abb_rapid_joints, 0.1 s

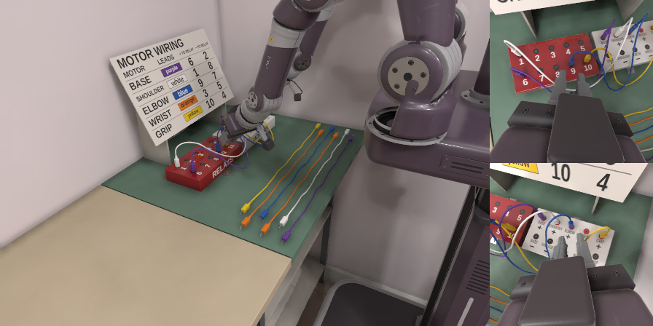R joints 3 28 58 73 -44 -26 16, 573 -145 107, 64 28 -72, 46 -89 6, 22. L joints -9 10 80 70 -18 -24 5, 516 90 106, 65 -23 -72, -38 -92 -5, 22. Torso joints 784. Base. Camera 17 814 565, 45 -72 -53, -86 -50 -4
T_ROB_R: MoveAbsJ [2.7,27.8,57.6,72.7,-44.1,-26.1,16.4], vmax, fine, tool0;
T_ROB_R: g_MoveTo 21.9;
T_ROB_L: MoveAbsJ [-8.7,9.5,79.9,70.1,-18.1,-23.8,4.8], vmax, fine, tool0;
T_ROB_L: g_MoveTo 21.9;
Set_torso [784.1];
Set_base [0.0,0.0,0.0];

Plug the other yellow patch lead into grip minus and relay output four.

T_ROB_R: MoveAbsJ [2.1,17.7,57.9,80.4,-48.0,-16.2,10.6], vmax, fine, tool0;
T_ROB_L: MoveAbsJ [-9.3,0.9,76.1,78.3,-22.8,-9.7,-0.4], vmax, fine, tool0;
Set_base [0.1,0.0,0.0];
